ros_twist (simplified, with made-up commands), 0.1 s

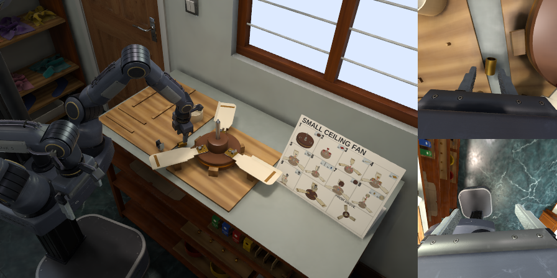R 395 -207 400, 0 0 -100, 0 -100 0, 110. L 360 428 63, -14 10 -99, 80 -58 -17, 43. Base. Camera 948 -627 1201, -29 66 -69, 92 39 -1

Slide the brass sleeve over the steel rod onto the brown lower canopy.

right_twist: {linear: {x: 0.000, y: 0.000, z: 0.000}, angular: {x: 0.00, y: 0.00, z: 0.00}}
right_gripper: {position: 0.110}
left_twist: {linear: {x: 0.002, y: -0.006, z: -0.034}, angular: {x: 0.00, y: 0.00, z: 0.00}}
left_gripper: {position: 0.043}
cmd_vel: {linear: {x: 0.000, y: 0.000}, angular: {z: 0.00}}
